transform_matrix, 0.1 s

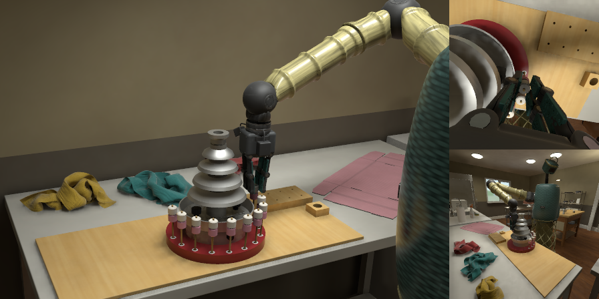R 628 -192 141, 1 1 -100, -58 -82 -1, 19. Base. Camera -53 1019 715, 51 -79 -33, -84 -55 3
matrix: 0.816 -0.578 0.010 0.628 -0.578 -0.816 0.006 -0.192 0.005 -0.011 -1.000 0.141; gripper: 0.019
base: 0.000 0.000 0.000

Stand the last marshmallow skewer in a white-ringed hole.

matrix: 0.816 -0.578 0.009 0.628 -0.578 -0.816 0.003 -0.192 0.005 -0.008 -1.000 0.140; gripper: 0.015
